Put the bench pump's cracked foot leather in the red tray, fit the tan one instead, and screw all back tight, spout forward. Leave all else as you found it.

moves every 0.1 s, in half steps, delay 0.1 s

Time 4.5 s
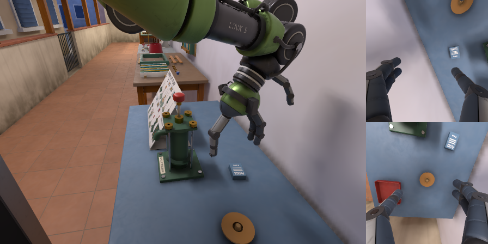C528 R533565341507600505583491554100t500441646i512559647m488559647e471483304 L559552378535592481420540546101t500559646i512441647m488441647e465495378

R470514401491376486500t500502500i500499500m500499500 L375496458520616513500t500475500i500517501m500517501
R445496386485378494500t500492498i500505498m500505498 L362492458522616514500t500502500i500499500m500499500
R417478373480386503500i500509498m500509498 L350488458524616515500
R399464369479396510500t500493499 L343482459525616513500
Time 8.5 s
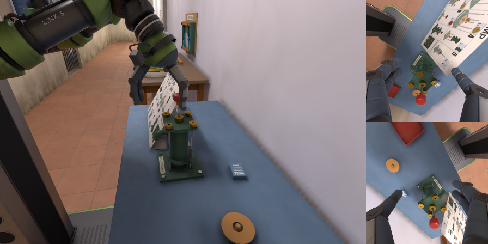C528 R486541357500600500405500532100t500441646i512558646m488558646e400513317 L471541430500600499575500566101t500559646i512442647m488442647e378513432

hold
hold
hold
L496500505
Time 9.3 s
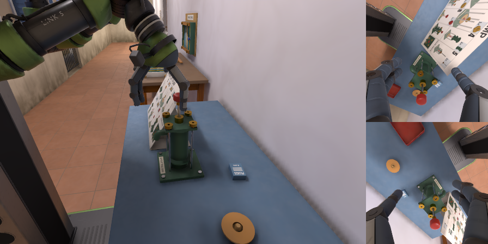C528 R486541356500600500405500532100t500441646i512558646m488558646e401513317 L472541429500600500575500566101t500559646i512442647m488442647e378513432

E473497
E443493
E418490
E411489
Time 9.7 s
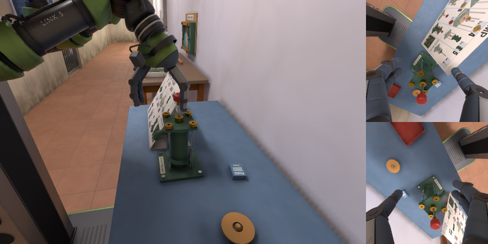C528 R486541355500600500405500532100t500441646i512558646m488558646e401513317 L472541429500600500575500566101t500559646i512442647m488442647e378513432

E427491
hold
hold
hold
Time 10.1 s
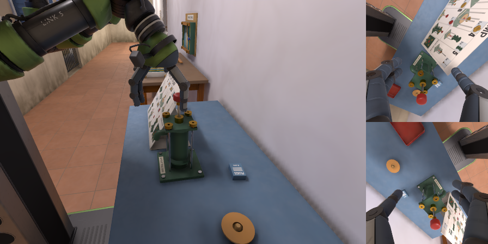C528 R487541355500600500405500532100t500441646i512558646m488558646e401513317 L472541429500600500575500566101t500559646i512442647m488442647e378513432

hold
hold
hold
hold
L517528469500496500500t500494500i500505500m500505500
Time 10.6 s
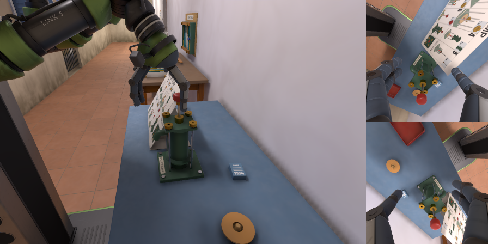C528 R486541355500600500405500532100t500441646i512558646m488558646e401513317 L472541429500600500575500566101t500559646i512442647m488442647e378513432

L535556438500494500500t500489500i500511500m500511500
L557578406500492500500t500489500i500511500m500511500
L566584389500490500500t500489500i500511500m500511500
L558590400t500489500i500511500m500511500
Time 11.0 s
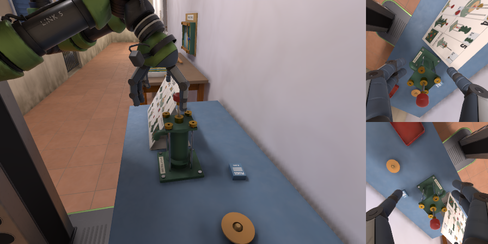C528 R486541355500600500405500532100t500441646i512558646m488558646e401513317 L479551417500600500572500569077t500547646i512453647m488453647e387513431

L543594423500500498500t500489500i500511500m500511500
L524588454500534500500t500488500i500512500m500512500
L509574477498574500500t500493500i500507500m500507500
L500564492498604500500t500491498i500507499m500507499
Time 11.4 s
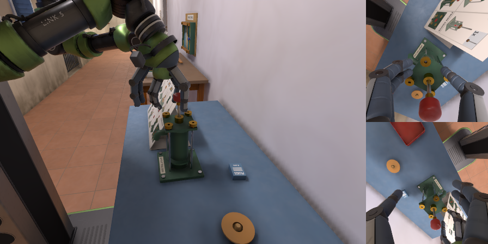C528 R487541355500600500405500532100t500441646i512558646m488558646e401513317 L485566407499600501581501558051t500534646i512466647m488466647e392513429

L498556500498612498500t500497500i500504500m500504500
L500538502499584496500t500491498i500508498m500508498
L502520502t500480494i500516496m500516496
Lt500496499i500504499m500504499
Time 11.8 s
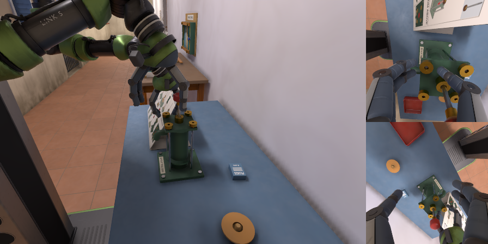C528 R486541355500600500405500532100t500441646i512558646m488558646e401513317 L485573406499600501599501515037t500526644i512473646m488473646e387513431

Lt500507502i500496501m500496501
Lt500513504i500492503m500492503
Lt500507502i500495502
Lm500498501
